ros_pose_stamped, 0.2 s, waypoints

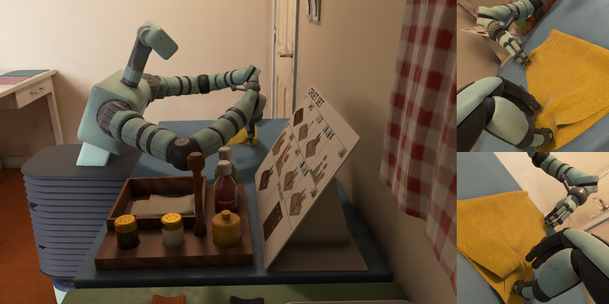R 589 -114 17, 7 19 -98, 3 98 19, 30, tips 13 19 104, 18 61 105, 3 61 105. L 608 110 17, 1 -19 -98, -6 98 -19, 30, tips 13 -18 104, 18 -60 105, 3 -61 106. Base. Camera 503 -1421 482, 0 93 -37, 100 -1 -2
right_pose: {position: {x: 0.5894, y: -0.1141, z: 0.0170}, orientation: {x: 0.020, y: 0.995, z: 0.094, w: 0.035}}
right_gripper: {position: 0.0296}
right_thumb: {thumb_x: 0.0128, thumb_y: 0.0186, thumb_z: 0.1041}
right_index: {index_x: 0.0180, index_y: 0.0611, index_z: 0.1049}
right_middle: {middle_x: 0.0034, middle_y: 0.0606, middle_z: 0.1054}
left_pose: {position: {x: 0.6083, y: 0.1101, z: 0.0169}, orientation: {x: -0.029, y: 0.995, z: -0.094, w: 0.002}}
left_gripper: {position: 0.0296}
left_thumb: {thumb_x: 0.0130, thumb_y: -0.0184, thumb_z: 0.1042}
left_index: {index_x: 0.0178, index_y: -0.0602, index_z: 0.1052}
left_middle: {middle_x: 0.0030, middle_y: -0.0609, middle_z: 0.1055}
base: {forward: 0.0000, left: 0.0000, turn_left: 0.000}

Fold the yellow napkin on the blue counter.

right_pose: {position: {x: 0.5902, y: -0.1137, z: 0.0270}, orientation: {x: 0.020, y: 0.996, z: 0.085, w: 0.031}}
right_gripper: {position: 0.0366}
right_thumb: {thumb_x: 0.0118, thumb_y: 0.0116, thumb_z: 0.1051}
right_index: {index_x: 0.0176, index_y: 0.0602, index_z: 0.1048}
right_middle: {middle_x: 0.0034, middle_y: 0.0608, middle_z: 0.1053}
left_pose: {position: {x: 0.6099, y: 0.1102, z: 0.0249}, orientation: {x: -0.025, y: 0.996, z: -0.088, w: 0.001}}
left_gripper: {position: 0.0363}
left_thumb: {thumb_x: 0.0112, thumb_y: -0.0126, thumb_z: 0.1044}
left_index: {index_x: 0.0178, index_y: -0.0611, index_z: 0.1053}
left_middle: {middle_x: 0.0030, middle_y: -0.0619, middle_z: 0.1055}
base: {forward: 0.0001, left: 0.0002, turn_left: 0.000}
